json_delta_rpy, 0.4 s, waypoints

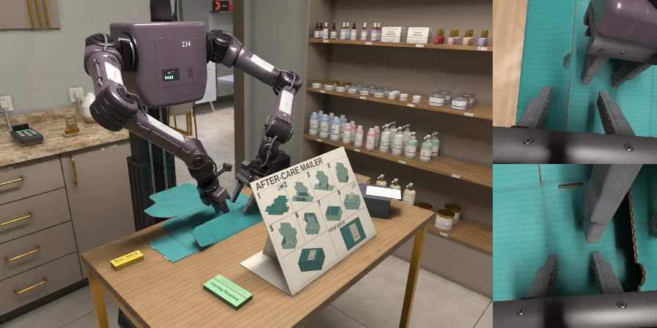R 320 20 818, 0 41 -91, 100 0 0, 41. L 372 54 855, -21 -43 -88, -97 0 23, 55. Base. Camera 1246 -743 1454, -68 64 -36, 69 73 0

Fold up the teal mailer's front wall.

{"right": {"position": {"x": 2.8, "y": 0.2, "z": -8.4}, "rotation": {"roll": -0.3, "pitch": -0.1, "yaw": -0.2}}, "left": {"position": {"x": -5.2, "y": 1.6, "z": -6.8}, "rotation": {"roll": 0.5, "pitch": 1.4, "yaw": -0.2}}, "base": {"forward": -0.1, "left": -0.1, "turn_left": 0.0}}
